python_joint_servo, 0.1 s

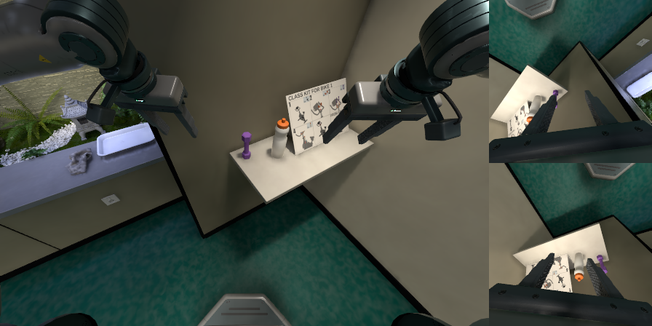R joints 115 56 -85 139 94 -94 85, 479 -250 1227, 43 -1 -91, 3 100 0, 77. L joints 105 44 -75 134 -90 97 -100, 509 169 1227, 42 -7 -91, 16 99 0, 69. Torso joints 782. Base. Head 0 47. Camera 134 0 1506, 68 0 -73, 0 -100 0
right.servo_j([2.013, 0.977, -1.487, 2.432, 1.633, -1.640, 1.477])
right.gripper.move(0.077)
left.servo_j([1.830, 0.773, -1.309, 2.333, -1.565, 1.691, -1.739])
left.gripper.move(0.069)
torso.move(0.782)
base.move(0.000, 0.000, 0.000)
head.move(0.000, 0.820)

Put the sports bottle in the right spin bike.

right.servo_j([1.974, 0.959, -1.506, 2.399, 1.570, -1.619, 1.451])
right.gripper.move(0.080)
left.servo_j([1.829, 0.773, -1.310, 2.332, -1.565, 1.691, -1.740])
